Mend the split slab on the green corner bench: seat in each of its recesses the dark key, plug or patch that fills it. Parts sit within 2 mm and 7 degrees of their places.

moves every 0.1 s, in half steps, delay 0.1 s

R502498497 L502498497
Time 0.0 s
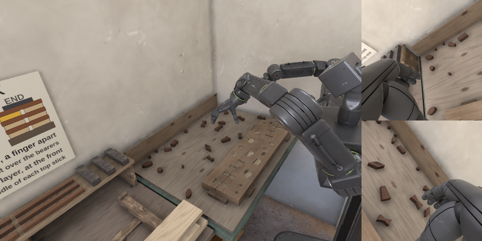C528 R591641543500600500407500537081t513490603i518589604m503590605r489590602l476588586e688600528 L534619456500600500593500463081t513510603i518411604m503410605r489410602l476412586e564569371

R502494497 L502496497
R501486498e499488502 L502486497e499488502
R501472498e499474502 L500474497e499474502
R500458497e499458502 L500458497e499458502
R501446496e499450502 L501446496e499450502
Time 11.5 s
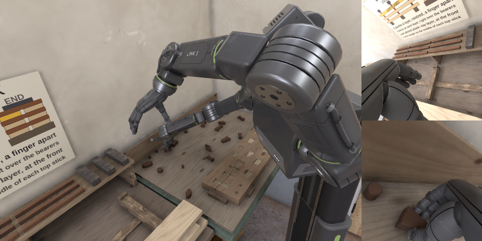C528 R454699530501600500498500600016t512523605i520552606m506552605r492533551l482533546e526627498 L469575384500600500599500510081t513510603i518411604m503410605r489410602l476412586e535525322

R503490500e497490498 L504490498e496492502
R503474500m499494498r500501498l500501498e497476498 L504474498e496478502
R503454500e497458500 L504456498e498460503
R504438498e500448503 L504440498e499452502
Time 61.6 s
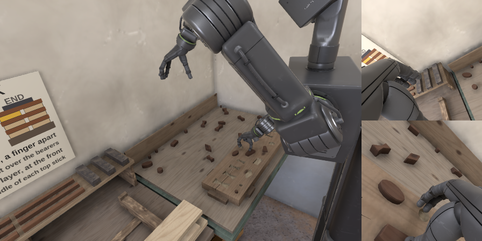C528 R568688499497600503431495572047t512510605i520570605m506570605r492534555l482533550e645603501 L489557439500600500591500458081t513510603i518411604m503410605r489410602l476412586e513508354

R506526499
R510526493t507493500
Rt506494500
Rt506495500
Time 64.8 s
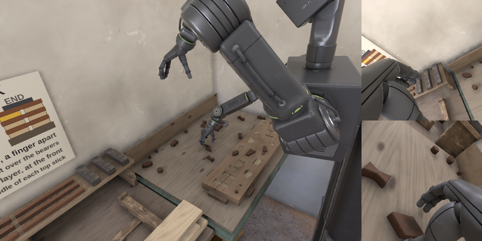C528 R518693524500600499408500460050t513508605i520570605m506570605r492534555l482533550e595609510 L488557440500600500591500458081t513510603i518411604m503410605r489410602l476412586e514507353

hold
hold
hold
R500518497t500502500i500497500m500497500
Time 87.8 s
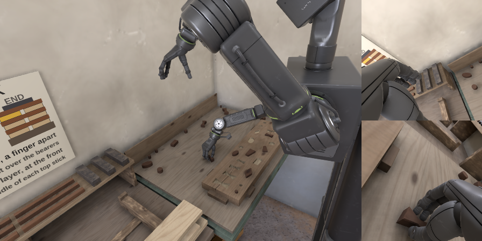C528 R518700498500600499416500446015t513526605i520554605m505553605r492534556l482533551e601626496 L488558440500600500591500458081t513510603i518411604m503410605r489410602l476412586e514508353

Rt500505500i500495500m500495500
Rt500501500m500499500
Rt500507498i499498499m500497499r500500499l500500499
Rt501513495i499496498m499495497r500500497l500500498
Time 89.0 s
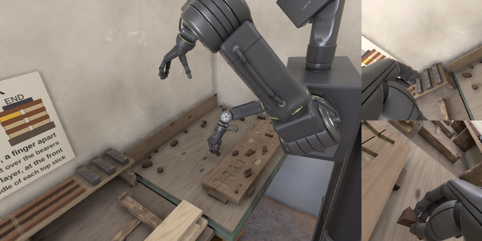C528 R526687494500600500419500441006t513531604i520549605m506550605r492534551l482533547e615619502 L488558440500600500591500458081t513510603i518411604m503410605r489410602l476412586e514508353

R608498442498480499500
R605502442498480499500i498492497r500501498l500501498
R595506450498482499500
R576510459498486499500
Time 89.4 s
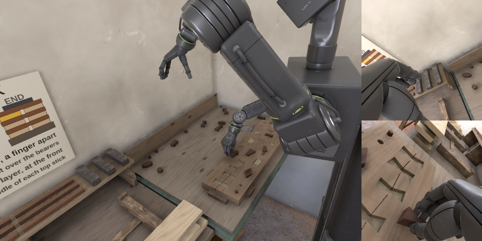C528 R544685485500600500426500432006t513531604i520549605m506550605r492534550l482533545e629611504 L488558440500600500591500458081t513510603i518411604m503410605r489410602l476412586e513508354

R553512471498490499500
Rr499501499l500501499
hold
hold
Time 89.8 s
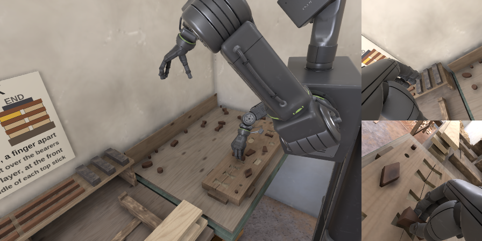C528 R557687478500600500432500426006t513531604i520550605m506550605r492535548l482534543e634607505 L488557440500600500591500458081t513510603i518411604m503410605r489410602l476412586e513508354

hold
hold
R505506496498500503500
R507512497495502507500
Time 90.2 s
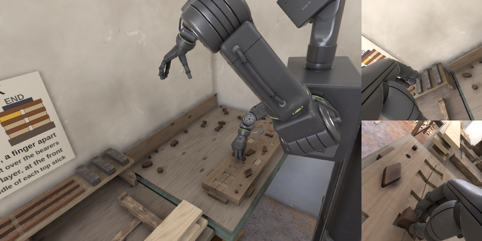C528 R557687478501600499433500426006t513531604i520550605m506550605r491535547l482535543e634607505 L488558440500600500591500458081t513510603i518411604m503410605r489410602l476412586e513508354

R504514498
R501512498
R500512497
R500512497
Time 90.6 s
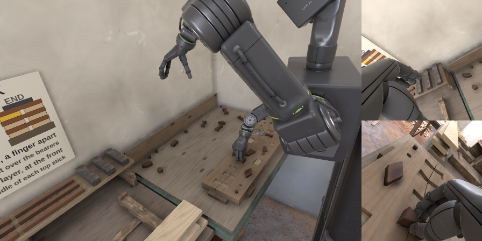C528 R557690478498600497432497427006t513531604i520550605m506550605r491535547l482535543e635608504 L488557440500600500591500458081t513510603i518411604m503410605r489410602l476412586e513508354

R500510497
hold
hold
hold
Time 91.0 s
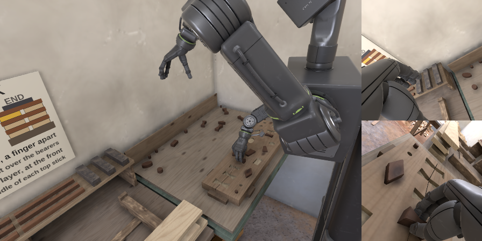C528 R557691478498600497432497427006t512530604i520549605m506549605r491535547l482535543e635609503 L488557440500600500591500458081t513510603i518411604m503410605r489410602l476412586e513508354

R501500498t502512496i499495498m499494497
R501498498t500504499i500498499m500498499
Rt500499500i500501500m500501500
R501498498i500501500m500501500
R502492497t500498500i500502500m500502500
R502484497t500498500i500502500m500502500
R501472496t500493500i500506500m500505500r500500501l500500501
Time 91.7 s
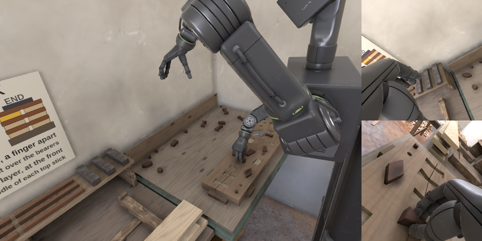C528 R557690478498600497432497427010t512528605i520551605m506552606r491535547l482535543e635609504 L488558440500600500591500458081t513510603i518411604m503410605r489410602l476412586e513508354

R495466494t500489500i500511500m500510500r500500503
R476472475498500503500t500485500i500515500m500514500r500499503l500498504
R459484458495500507500t500485500i500515500m499515500r500499506l500499503
R462494460i500509500l501498505
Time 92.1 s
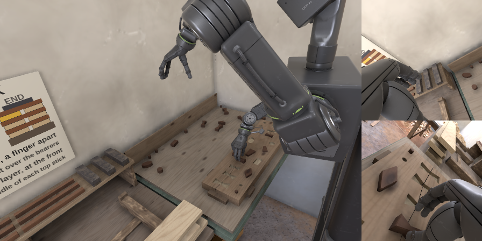C528 R555685476497600497432496427035t512516605i520564605m506563606r491535550l481534545e635606505 L488557440500600500591500458081t513510603i518411604m503410605r489410602l476412586e513508354

R477498474
R493500490499500502500r500500502
R501500496l500500502
hold
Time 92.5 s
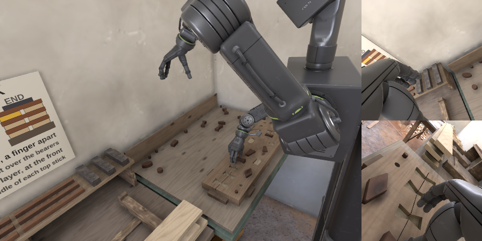C528 R551685472495600495432493427049t512509605i520570605m505571606r491534554l482533549e633611503 L488558440500600500591500458081t513510603i518411604m503410605r489410602l476412586e513508354

Rr500500501
R501502498
R501506498
R501514498
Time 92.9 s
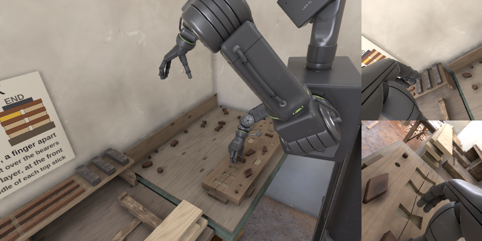C528 R551686472495600495432493427050t512508605i520570605m505571606r491534556l482533550e633611503 L488557440500600500591500458081t513510603i518411604m503410605r489410602l476412586e513508354

R502520497
R502526497
R504534498
R504536498
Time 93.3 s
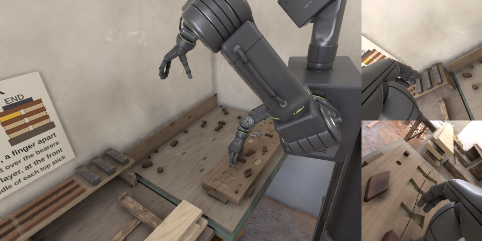C528 R551687472495600496432493427050t511508604i520570605m505571606r491534556l482533550e632612502 L489557440500600500591500458081t513510603i518411604m503410605r489410602l476412586e513508354

R503532500t503501500
hold
R501522498494498501500t503503501
R502522497
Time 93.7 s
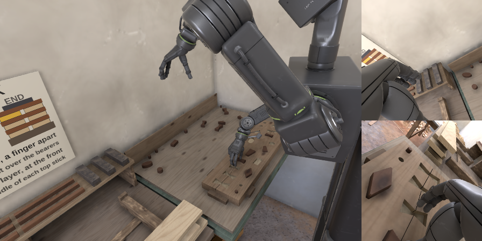C528 R551689472496600498432496427052t512506603i520570605m505571606r491534556l482533550e631613502 L489557439500600500591500458081t513510603i518411604m503410605r489410602l476412586e513508354

Rt502503501
Rt502504501
hold
R502522494494500505500t502505502
R500524490
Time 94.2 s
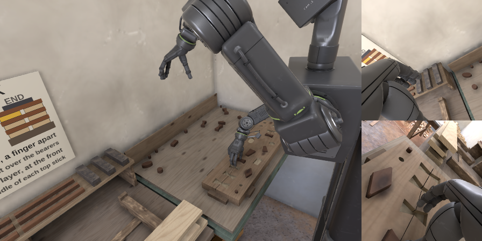C528 R551689472497600497432496427052t513506604i520570605m505571606r491534556l482533550e631613502 L489557439500600500591500458081t513510603i518411604m503410605r489410602l476412586e513508354

R498524486t501505502
R498524486t501506501
R502526494t501508501
R508524503t502511501
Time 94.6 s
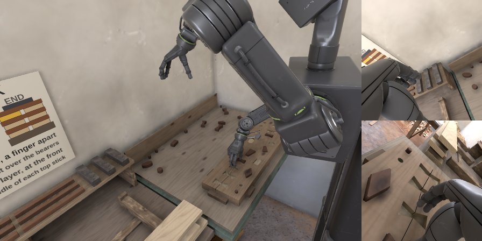C528 R550689471497600498432496427056t512502605i520570605m505571606r491534556l482533550e630614501 L489557439500600500591500458081t513510603i518411604m503410605r489410602l476412586e513508354

R513524509t502513501
R515526513t502512500
R511526508t502510500
R506526499t501508500
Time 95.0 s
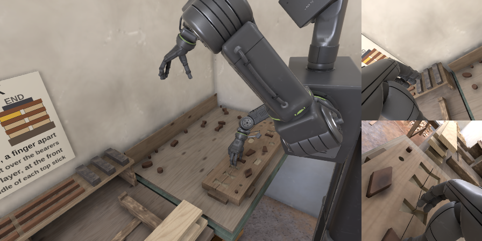C528 R551689473497600498432496427048t513510605i520570605m505571606r491534556l482533550e631613502 L489557439500600500591500458081t513510603i518411604m503410605r489410602l476412586e513508354

R501526491t500505500
Rt500503500
Rt500502501
Rt500502501
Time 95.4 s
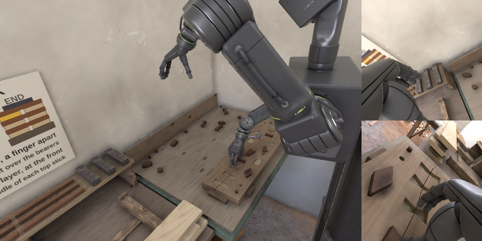C528 R551689473497600497432496427047t513511604i520570605m505571606r491534556l482533550e631613502 L489557439500600500591500458081t513510603i518411604m503410605r489410602l476412586e513508354

hold
Rt500502501
R502524494495500504500 L500508503500502500500
R500518483495506504500t500502501 L508538499500512500500
R496510468495510504500t500501501 L513574495500524500500
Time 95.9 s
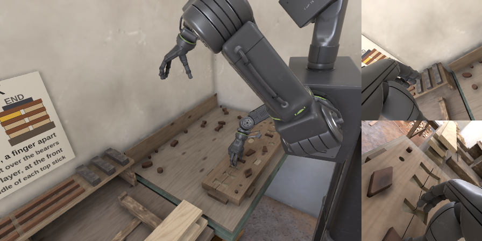C528 R551689473497600497432496427048t513510604i520570605m505571606r491534556l482533550e631613502 L489557439500600500591500458081t513510603i518411604m503410605r489410602l476412586e513508354

R493504451495516504500 L520606490500534500500e467526477
R490494439495520504500t504505501 L525624486500540500500e462532480
R488486430495524504500t508509501 L531632480500542500500e460536487
R487476429498526503500t504503500 L533634477501542498500e457542491
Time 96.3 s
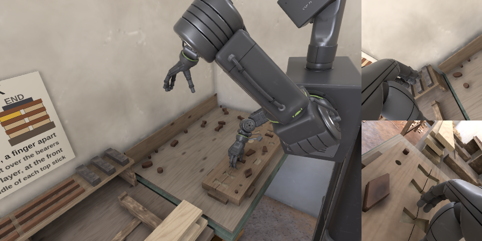C528 R550689467497600497426496432051t510507605i520570605m505571606r491534556l482533550e632616499 L491573439500600500582500443081t513510603i518411604m503410605r489410602l476412586e509512351

R487472429499526502500t500499500 L535634478501544498500
R487472432499526502500t499497499 L534634480501544498500
R485472435500526500500 L533634482500544500500
R485472435500528500500 L530636482500542500500e447576512
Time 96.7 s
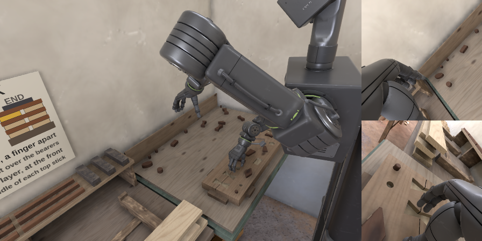C528 R548686457495600497418494443048t514510605i520570605m505571606r491534556l482533550e636622491 L496593436500600500568500426081t513510603i518411604m503410605r489410602l476412586e501520350

R485474435502528501500 L530636482500542500500e446586513
R486474434502526501500 L531636480500542500500e447596512
R485474435502526501500 L533634482500544500500e451606510
R485472435501526498500 L533634482500544500500e457612506
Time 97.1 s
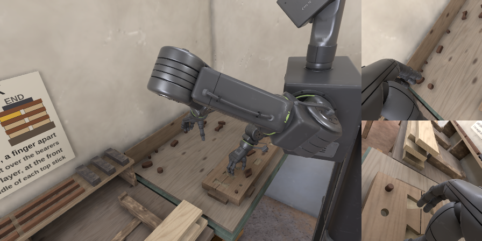C528 R545681446495600497410494456050t513508604i520570605m505571606r491534556l482533550e638630476 L501616433500600500547500412081t513510603i518411604m503410605r489410602l476412586e492534352

R487474436501526498500 L530636482500544500500e466614510
R487474436501526498500 L530636482502542501500e473614510
R487474436500526500500 L532636483503542500500e480612510
R487474439500524500500 L532634483500542500500e487612511
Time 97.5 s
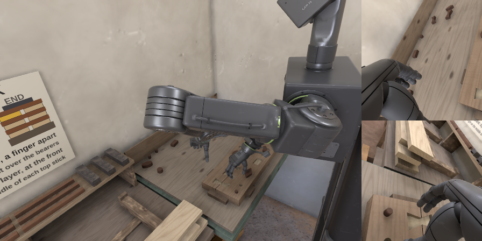C528 R542676434495600499404495472050t513508604i520570605m505571606r491534556l482533550e638636460 L506642430500600500520500402081t513510603i518411604m503410605r489410602l476412586e485552354

R489476443500522500500e493512438 L532632483500542500500e495608511
R490480451500520500500e488508435 L529626484500540500500e501600513
R492484460500516500500e488504452 L527606487502536501500e505582513
R494488471500512500500e490502463 L520582490502528501500
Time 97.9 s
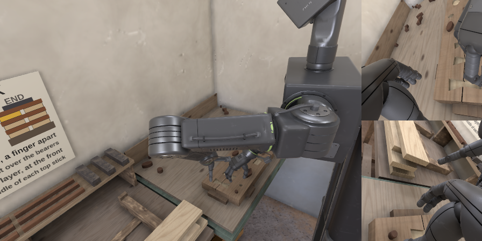C528 R540672424495600500401495486050t513508604i520570605m505571606r491534556l482533550e636639446 L512665428500600500495500400081t513510603i518411604m503410605r489410602l476412586e484571356

R498492482e492502484 L515548493
Re495502497 L507522497
hold
L502500501500500500500
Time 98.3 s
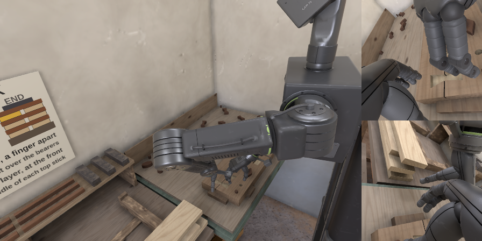C528 R539671421496600500400496491050t513508604i520570605m505571606r491534556l482533550e635639441 L514675426500600500483500402081t513510603i518411604m503410605r489410602l476412586e485579357

hold
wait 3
R503502500
L503498500
hold
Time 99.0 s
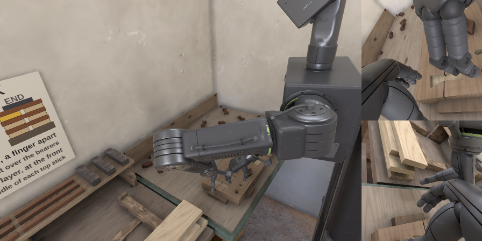C528 R539671420496600500400496491050t513508604i520570605m505571606r491534556l482533550e635639441 L514676426500600500483500402081t513510603i518411604m503410605r489410602l476412586e485579357

hold
hold
B500497496
B501490485
L502498501 B501479471
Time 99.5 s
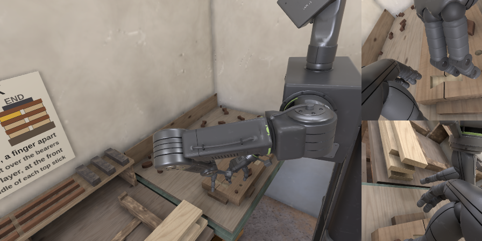C528 R539671421496600500400496491050t513508604i520570605m505571606r491534556l482533550e636639442 L514676427500600500482500402081t513510603i518411604m503410605r489410602l476412586e485579358

B501469456
B500460443
B500453433
B500448427
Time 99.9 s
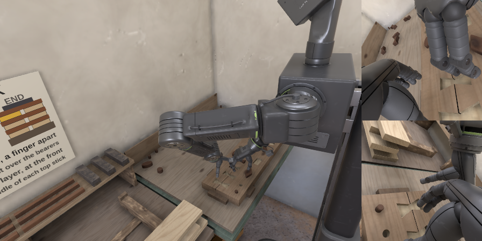C528 R549671442496600501400496505050t513508604i520570605m505571606r491534556l482533550e646639448 L526676451500600500469500405081t513510603i518411604m503410605r489410602l476412586e487579382

B500446424
B499447424
B499449427
B500454433
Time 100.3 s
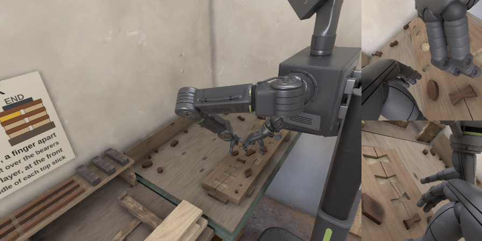C528 R572671470496600501404496527050t513508604i520570605m505571606r491534556l482533550e667639455 L551676485500600500449500414081t513510603i518411604m503410605r489410602l476412586e497579425

B500460443
B500469455
B501478469
B501489484
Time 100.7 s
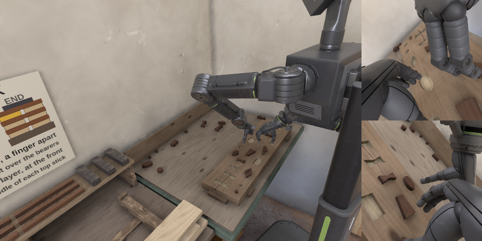C528 R592671488496600502409495541050t513508604i520570605m505571606r491534556l482533550e685639458 L574676505500600500436500423081t513510603i518411604m503410605r489410602l476412586e512579456

B502494491
B507491484
B513480469
B519469454
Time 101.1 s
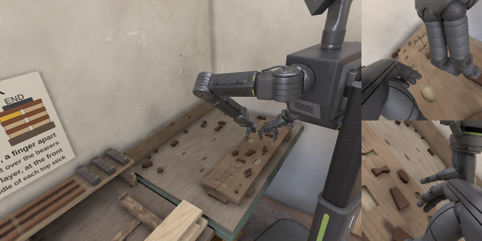C528 R595671491497600503411496545050t513508604i520570605m505571606r491534556l482533550e689639459 L578675509500600501433501426081t513510603i518411604m503410605r489410602l476412586e516579465

B523461441
B527455432
R504500501 B529450426
B530449424
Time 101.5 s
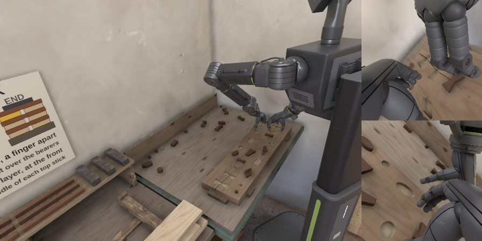C528 R616671515497600503420496560050t513508604i520570605m505571606r491534556l482533550e700639465 L602676536500600500421500438081t513510603i518411604m503410605r489410602l476412586e531579499

B528450425
B526454430
B524459438
B521467449
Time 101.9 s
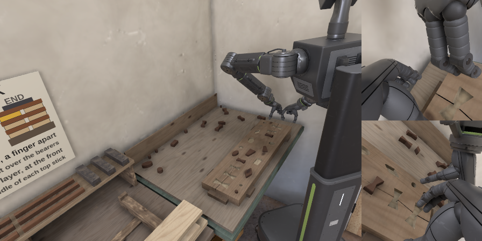C528 R644671536497600503434496575050t513508604i520570605m505571606r491534556l482533550e716639470 L634676560500600500410500456081t513510603i518411604m503410605r489410602l476412586e558579538

B515475462
B509485478
hold
hold
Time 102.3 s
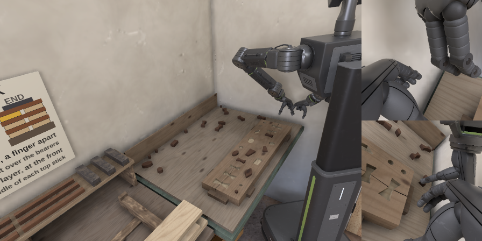C528 R659671544497600504442495581050t513508604i520570605m505571606r491534556l482533550e726639471 L652676569500600500406500465081t513510603i518411604m503410605r489410602l476412586e576579558

hold
hold
hold
hold
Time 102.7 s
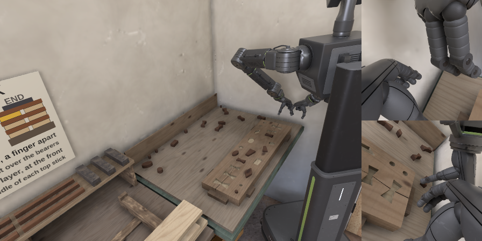C528 R658671544498600504441496581050t513508604i520570605m505571606r491534556l482533550e726639471 L650675568500600501406501465081t513510603i518411604m503410605r489410602l476412586e576579558

hold
hold
hold
hold
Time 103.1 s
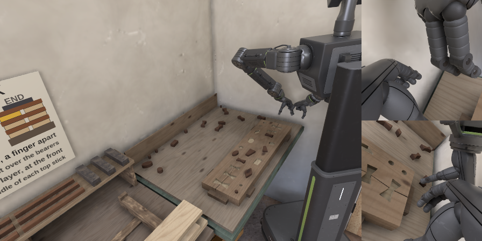C528 R658671544498600504441495581050t513508604i520570605m505571606r491534556l482533550e726639471 L651675568500600500406500465081t513510603i518411604m503410605r489410602l476412586e576579558

Lr500504501
Li501500500m501500500r500524499l501513505
Li502500500r501551481l504539502
Lm502500500r502551460l506554482
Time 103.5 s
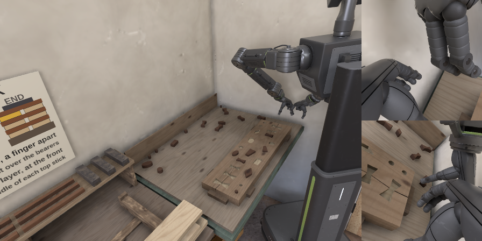C528 R658671544498600504441496581050t513508604i520570605m505571606r491534556l482533550e726639472 L650676568500600500406500465081t513510603i518411604m503410605r489416603l477414587e576579558

Lr502532456l505542462
Lr502509470l503519463
hold
Lr500499497l500499495
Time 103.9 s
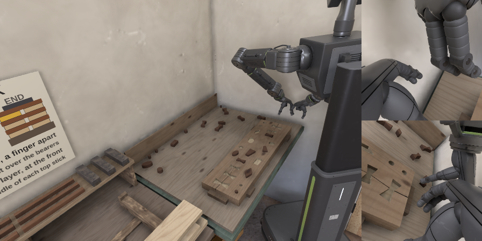C528 R658671544498600504441496581050t513508604i520570605m505571606r491534556l482533550e726639471 L650676568500600500406500465081t513511603i520411604m505410605r491467558l482468554e576579558

L494504508500498500500t500496501i500507501m500504500r500500498l500499497
L476514530500496500500t500490501i500513501m500510500
L456526552500492500500t500489501i500514501m500512500r500500499
L438536573500488500500t500487500i500512500m500512500
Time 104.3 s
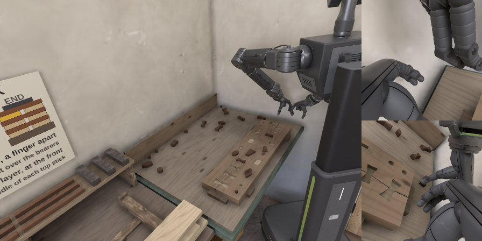C528 R658671544498600504441495581050t513508604i520570605m505571606r491534556l482533550e726639471 L648677571500600500407500463073t513504604i520421606m505417605r492467555l482467550e576579558

L427542585500486500500t500488500i500511500m500512500
L423546590500484500500t500488500i500511500m500512500
L423546590502484501500t500492500i500505500m500512500
L426548590502484501500t500495500i500505500m500505500
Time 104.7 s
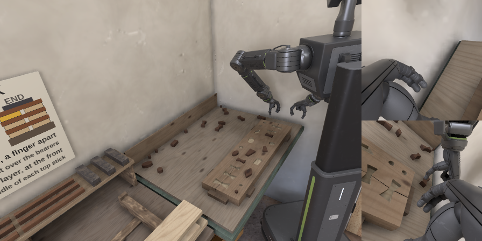C528 R658671544498600504441496581050t513508604i520570605m505571606r491534556l482533550e726639471 L636684586501600500410500456045t513490605i520434606m505431605r492466555l482467550e574582556

L433546580502486501500t500496500m500504500
L446542565502488501500m500502500
L462532547502492501500t500499500i500502500
L480520525t501488498i500507499m500507498r500500499l500500499
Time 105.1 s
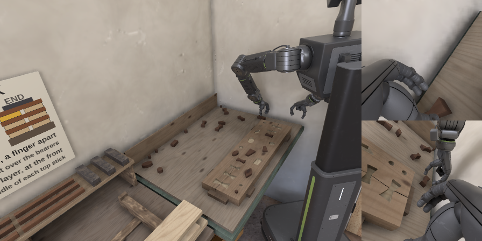C528 R658671544498600504441496581050t513508604i520570605m505571606r491534556l482533550e726639471 L626692599500600500414500449036t513486605i520437606m505437605r492466555l482467550e575588556

Lt500499500i500501500m500501500r500500501l501500500
Lt500499500i500499500m500499500r500500501
Lt499504501r500500501
hold
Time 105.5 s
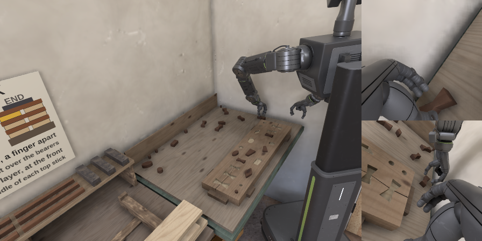C528 R658671544498600504441496581050t513508604i520570605m505571606r491534556l482533550e726639471 L624694601500600500415500448031t513483604i520439605m505439605r492466556l482467550e577591556

Lt500499500i500502500m500501500
L504514498t500494500i500505500m500505500
L506530499i500505500
L506536499t500495500i500505500m500505500
L506526499t500495500i500505500m500505500
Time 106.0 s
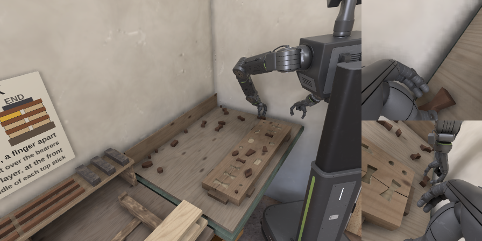C528 R658671544498600504441496581050t513508604i520570605m505571606r491534556l482533550e726639471 L624696601500600500415500448025t513480605i520442605m505441605r492466556l483467550e578593555

L501514498t500496500i500505500m500505500
L501504498t500496500i500506500m500505500
Lt500495500i500506500m500505500
Lt500495500i500506500m500505500
